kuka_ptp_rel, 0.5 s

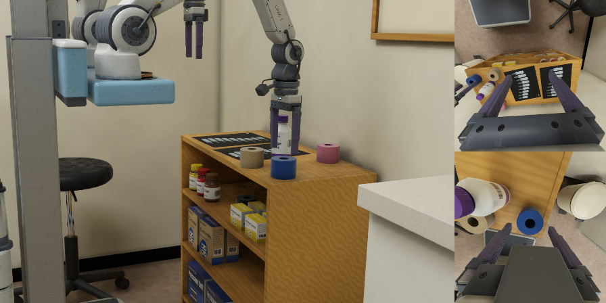R joints -8 48 105 0 27 0, 707 -123 283, 0 0 -100, 14 -99 0, 80. L joints 11 4 124 0 52 -10, 584 242 507, 0 0 -100, 0 100 0, 80. Torso joints 655. Camera 3 -1406 580, 38 90 -21, 92 -39 1

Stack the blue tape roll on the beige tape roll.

R: PTP_REL {A1 0.00, A2 3.01, A3 -0.84, A4 0.03, A5 -2.17, A6 -0.04}
